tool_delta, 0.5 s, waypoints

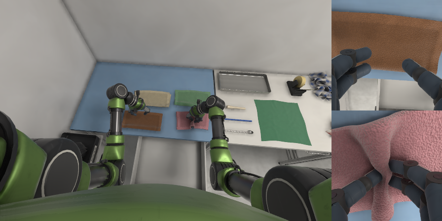R 185 872 375, 0 100 0, 99 0 -10, 5, tips 0 -13 144, 12 10 145, -12 7 146. L -153 781 380, 0 100 5, 99 0 -10, 40, tips 0 29 145, 12 -28 147, -12 -28 146. Base. Head 6 63. Camera 1692, 0 89 45, 100 0 0

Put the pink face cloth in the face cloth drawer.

R499500468500500500495t500529483i500479489m500476487 L501500501t500501500i500499500m500499500 B500500500 E501500
